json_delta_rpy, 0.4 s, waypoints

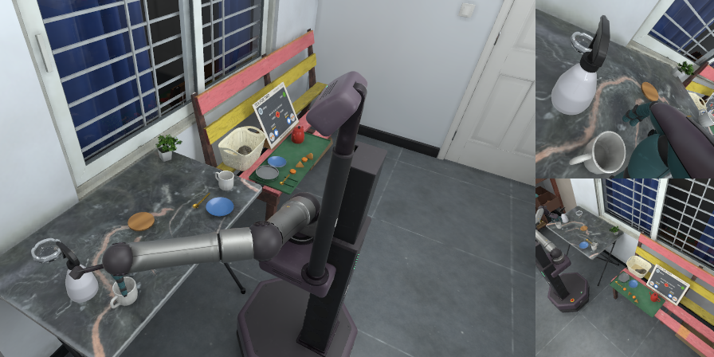R 423 491 847, 0 0 -100, 79 -61 0, 90, tips 15 -6 124, 23 99 125, 6 101 126, -10 41 66, -21 39 59. Base. Camera -216 909 1771, 33 -71 -62, -88 -47 7

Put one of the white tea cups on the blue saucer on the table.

{"arm": {"position": {"x": 1.4, "y": -1.5, "z": -57.0}, "rotation": {"roll": 0.0, "pitch": 0.3, "yaw": 0.2}, "grip": 0.85, "thumb": {"thumb_x": -0.1, "thumb_y": 6.5, "thumb_z": 1.2}, "index": {"index_x": 0.1, "index_y": -2.4, "index_z": 0.3}, "middle": {"middle_x": 0.0, "middle_y": -4.2, "middle_z": 0.0}, "ring": {"ring_x": 0.0, "ring_y": 0.0, "ring_z": -1.1}, "little": {"little_x": 0.2, "little_y": 0.0, "little_z": 0.0}}, "base": {"forward": 0.1, "left": 0.5, "turn_left": 0.0}}
